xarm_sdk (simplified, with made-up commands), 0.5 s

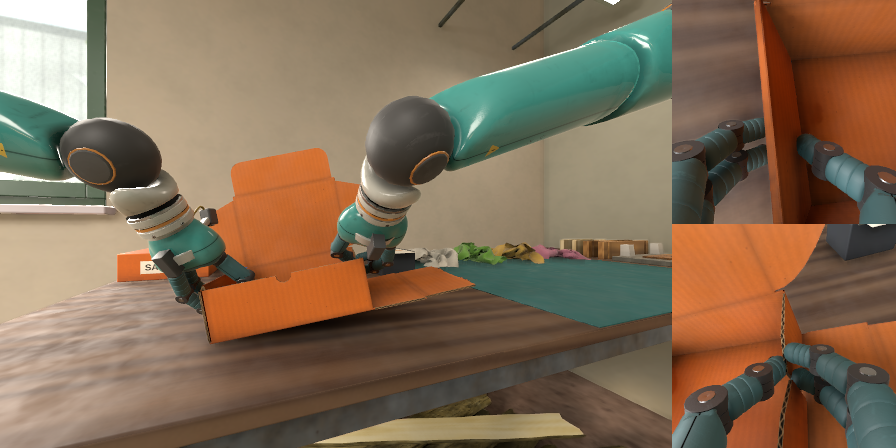R 566 -34 97, 81 12 -57, 9 -99 -8, 0, tips 0 -5 145, 12 8 146, -12 12 147. L 536 169 40, 55 -22 -81, -13 -97 18, 17, tips 0 17 143, 12 -18 146, -12 -16 145. Base. Head 0 0. Camera 182 0 161, 100 0 0, 0 -100 0
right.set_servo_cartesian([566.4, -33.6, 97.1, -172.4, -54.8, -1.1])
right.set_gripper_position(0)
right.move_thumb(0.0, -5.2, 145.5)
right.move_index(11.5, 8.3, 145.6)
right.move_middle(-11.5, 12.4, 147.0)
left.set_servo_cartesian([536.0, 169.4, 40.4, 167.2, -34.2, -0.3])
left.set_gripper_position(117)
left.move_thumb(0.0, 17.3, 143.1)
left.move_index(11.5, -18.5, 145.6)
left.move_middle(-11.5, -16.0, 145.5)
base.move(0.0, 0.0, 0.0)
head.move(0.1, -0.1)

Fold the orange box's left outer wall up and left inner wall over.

right.set_servo_cartesian([572.1, 38.3, 115.3, -157.2, -45.0, 4.1])
right.move_thumb(0.0, 17.4, 131.5)
right.move_index(11.5, -6.4, 138.1)
right.move_middle(-11.5, -7.6, 137.7)
left.set_servo_cartesian([535.6, 167.8, 35.0, 167.2, -33.7, -0.7])
left.set_gripper_position(19)
left.move_thumb(0.0, 14.9, 142.9)
left.move_index(11.5, -10.4, 143.9)
left.move_middle(-11.5, -11.3, 144.5)
base.move(0.2, 0.1, 0.0)
